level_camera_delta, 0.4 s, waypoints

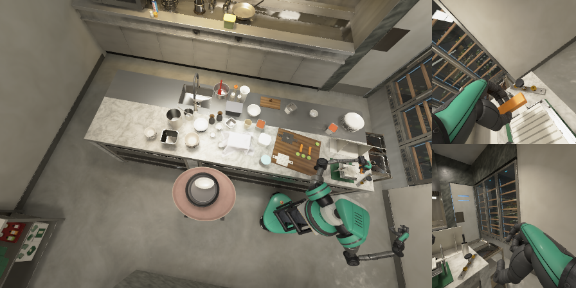R 1618 1604 -75, 13 55 83, 86 -48 19, 27, tips 17 18 107, 16 76 108, 6 44 74, -10 40 66, -22 39 60. L 1546 1688 438, 19 98 -2, -97 19 16, 20, tips 15 -29 124, 24 -64 125, 6 -64 125, -10 -42 56, -22 -41 51. Base. Camera 1925, 5 93 37, 100 -5 0

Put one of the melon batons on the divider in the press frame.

R501501499500500500501t501500500i500500500m500500500r500500500l500500500 L501563498500500501485t501488497i499505499m500506498r500500500l501500501 B500500500
